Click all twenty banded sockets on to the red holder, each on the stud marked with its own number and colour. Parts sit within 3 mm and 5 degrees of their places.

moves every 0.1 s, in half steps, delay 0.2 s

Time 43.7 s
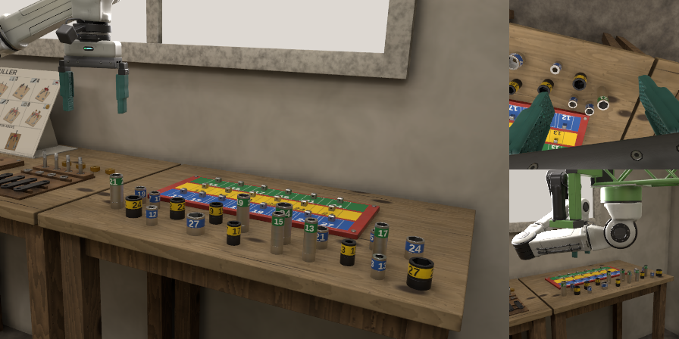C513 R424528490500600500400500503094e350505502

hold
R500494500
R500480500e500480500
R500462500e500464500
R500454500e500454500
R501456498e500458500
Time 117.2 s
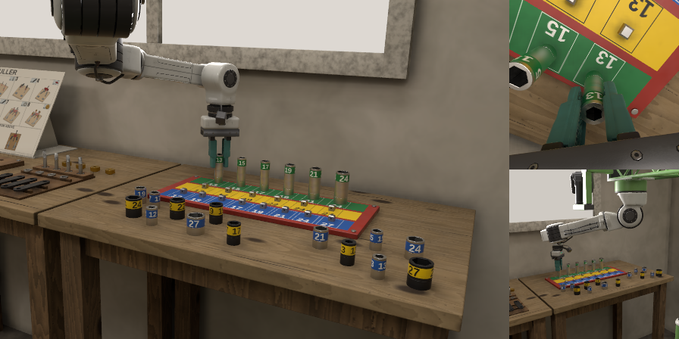C513 R479573574500600500404500473030e417501521

hold
R501460498500504500500
R501422496500508500519
R497406486498512499500
R492420469497514501500e471456498
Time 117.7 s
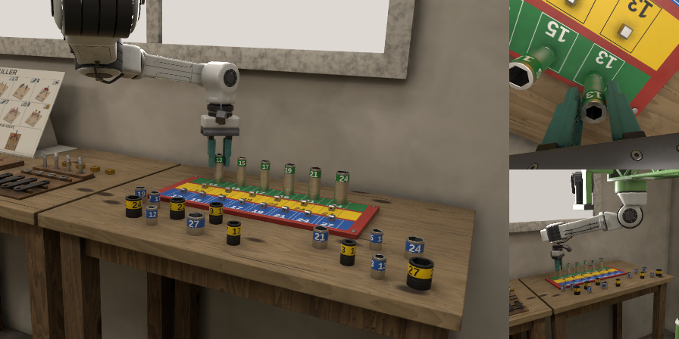C513 R479568574500600500403500475030e416498521

R484456441497516501500e454476487
R477496412496518500500e439502475
R473522400496518499500e437518470
R473530400496518499500e442522468
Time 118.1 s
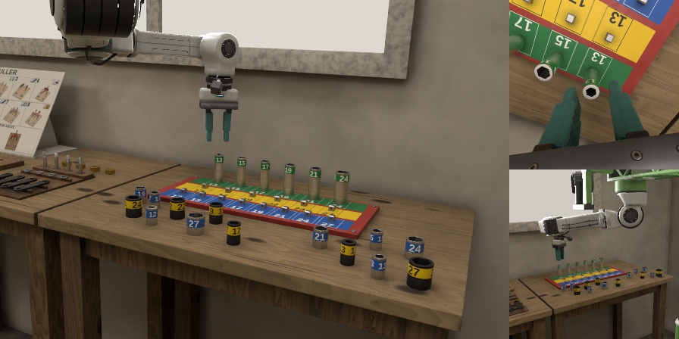C513 R477555564500600498401499485042e406493519

R475532401496516500500e448524468
R475532401496516500500e452522467
R475530401496518500500e453522465
R475530401496518499500e456520464
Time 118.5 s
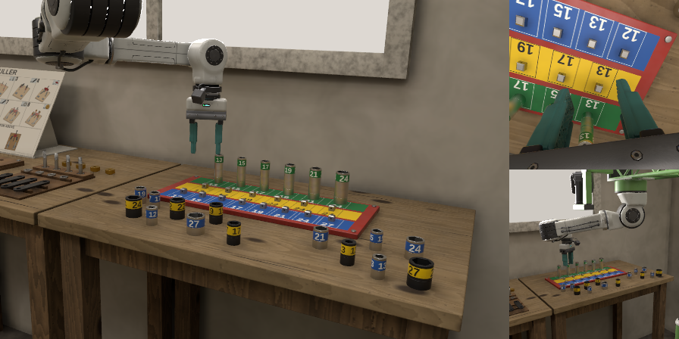C513 R471561543499600496400499498049e394497512

R475530405496516500500
R477526412496516500500
R479522424496514500500
R484518439498510499500
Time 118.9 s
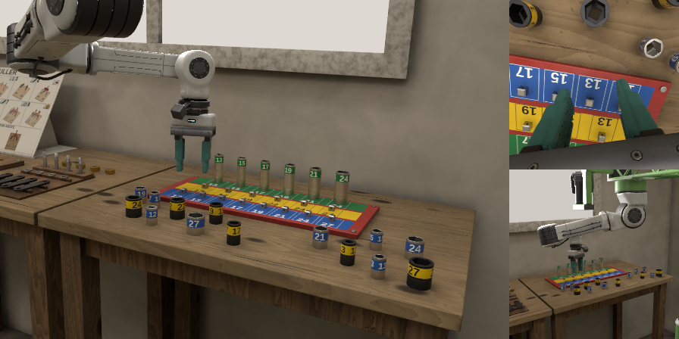C513 R466567523499600494401500511049e386501504

R492510465498506499500
R496502488
R499500497
hold
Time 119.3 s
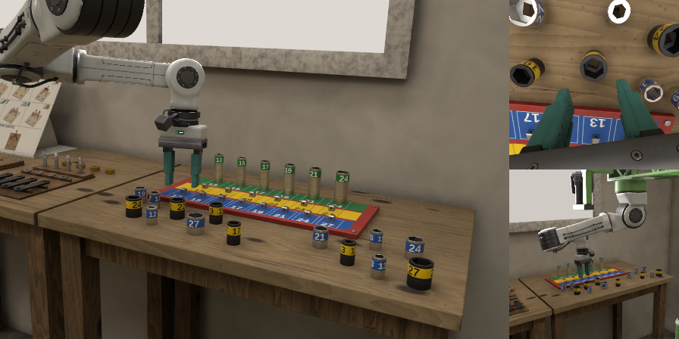C513 R463570512499600493402500518049e382504501

R501502498
R497516486504500500500
R491532473509500499500e487510484
R492540476509500499500
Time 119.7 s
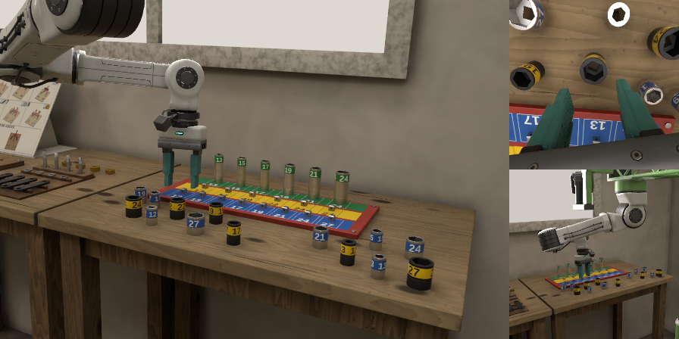C513 R462572511499600494402500518049e382504500

R496542488509500499500
R500538496
R499532497
R500518500
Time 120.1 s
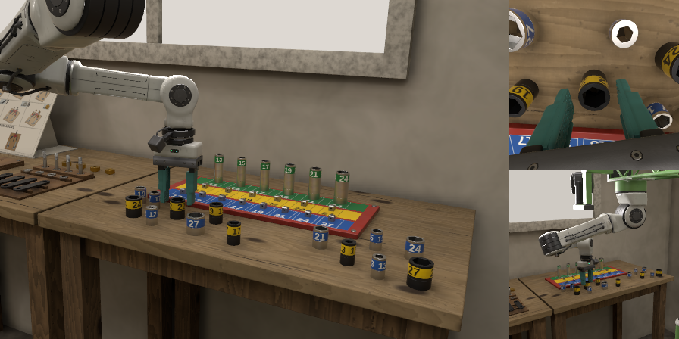C513 R461580508500600500402500518049e380508497

R500506500
hold
R500500500500500500460
R500498500500500500460
R500498500500500500460
hold
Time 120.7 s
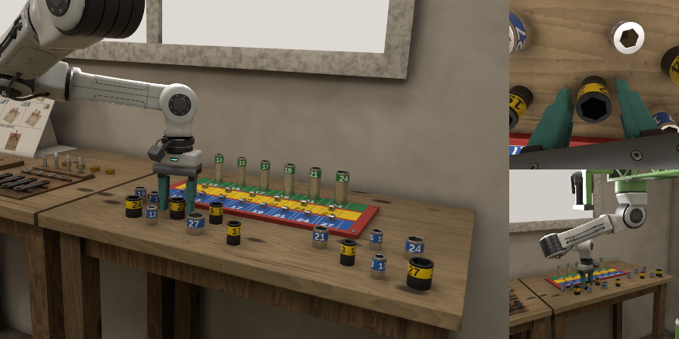C513 R461583508500600500402500518049e381510497

R501500498500500500460
R501500498500500500465
hold
R500500500
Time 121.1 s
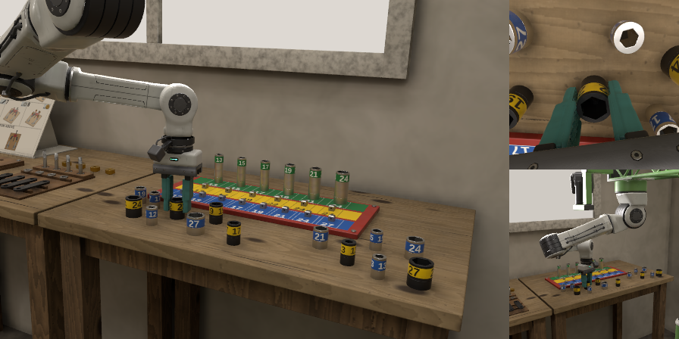C513 R461583507500600500402500518032e381510497

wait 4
R502476501501498498500
R507452503501496498500
R530448516500492500500
R557460530499490502500
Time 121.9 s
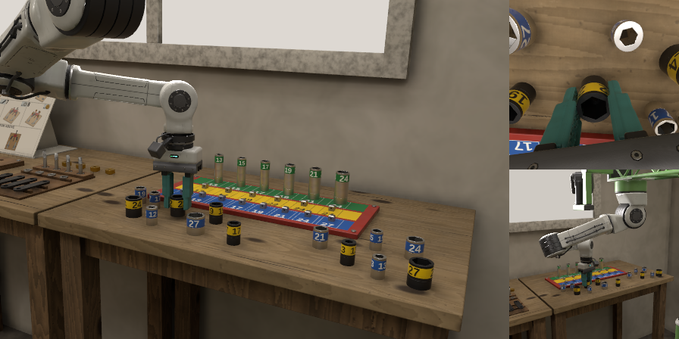C513 R462577508500600500401500515032e380508497

R577476539499488502500e576500560
R585490542500488500500e583504557
R588496544501486498500e586510549
R588498544503486499500e586508545
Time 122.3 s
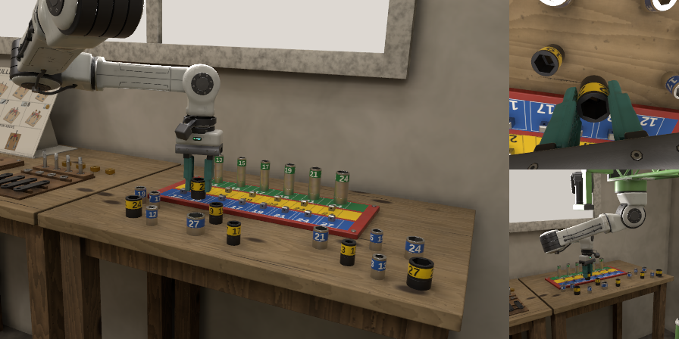C513 R477572515499600499400499508032e395508509

R588496545503488499500e583502540
R588496545501488498500e587500535
R588496545500488500500
R586498543500488500500
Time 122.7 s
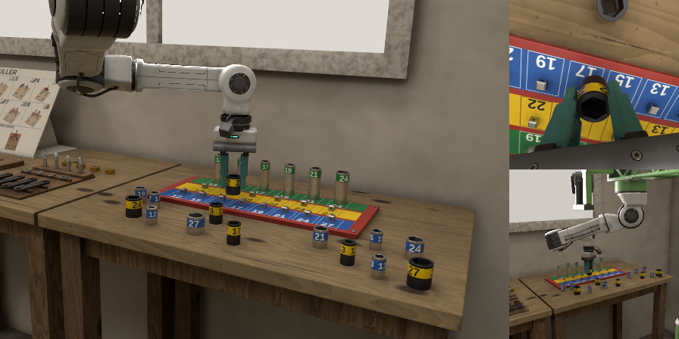C513 R498572526500600499400500497032e413509517

R579498540503488499500
R568498536503490499500
R552506528502492501500
R535514520500494500500
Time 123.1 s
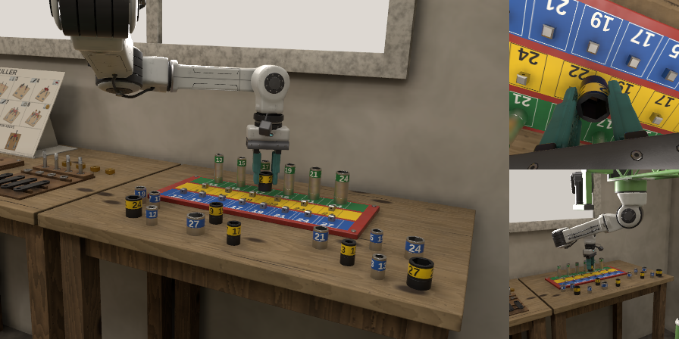C513 R513572534500600500401500490032e431509521

R517512511
hold
hold
hold
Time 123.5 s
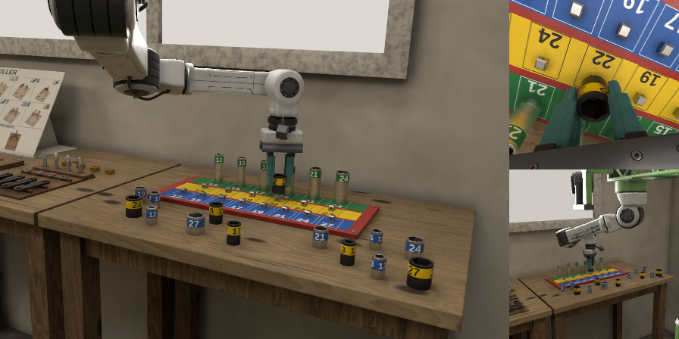C513 R517574536500600500401500487032e436510522

R500502500
R500504500501500498500
R501510498e500500500
R501512498
R500514500
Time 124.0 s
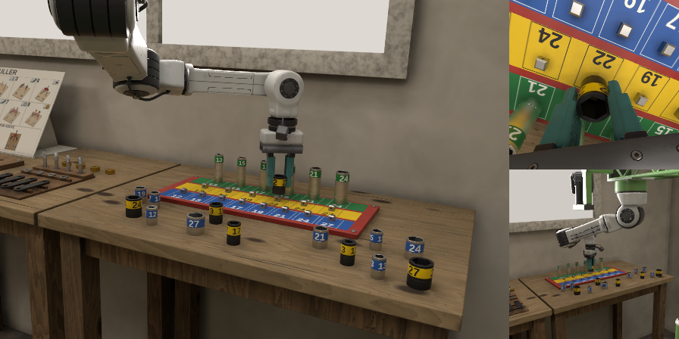C513 R518576536501600500401501487032e436510522

R500514500
R500514500
R500514500
R500514500
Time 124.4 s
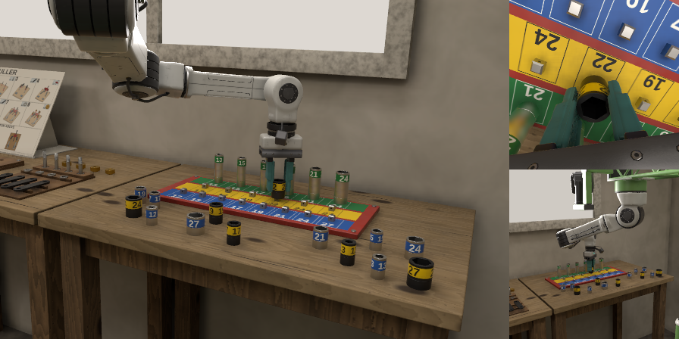C513 R517578536500600500401500487032e436511521

R500514500
R500518500
R500520500
R502522501
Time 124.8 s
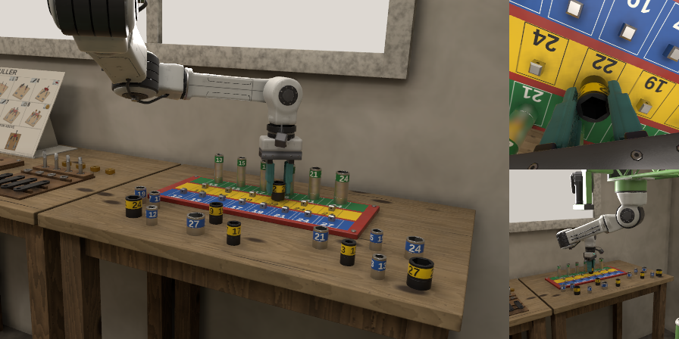C513 R517579536500600500401500487032e436512521

R502524501
R500522500
R500524500
hold
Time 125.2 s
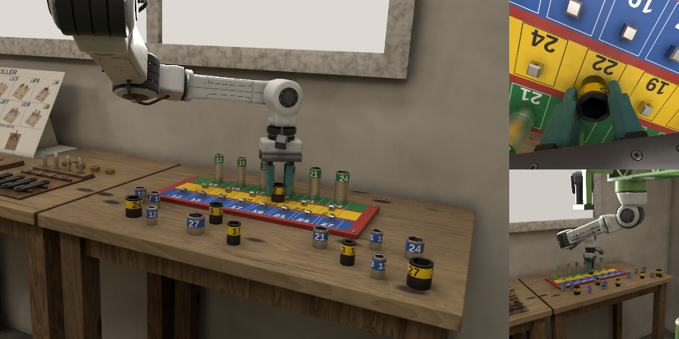C513 R517580536500600500401500487032e437512521

hold
R500510500
R500496500500500500500
R500494500
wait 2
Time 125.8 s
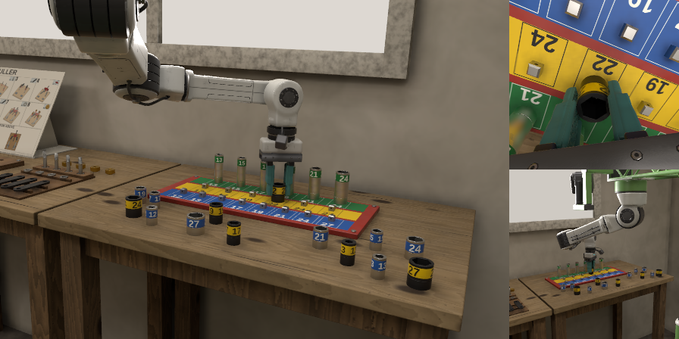C513 R517580536500600500401500487032e437513521

R500498500
hold
hold
hold
R500498500500500500510
R500498500500500500507
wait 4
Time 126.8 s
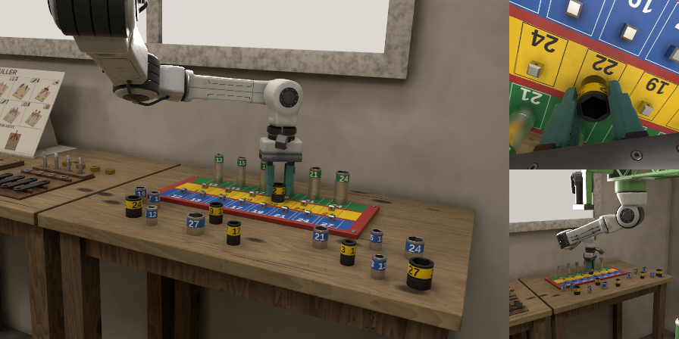C513 R517580536500600499401500487041e437512521

hold
hold
R499466497500506500500
R496436494500512500506
R476432478497518501500
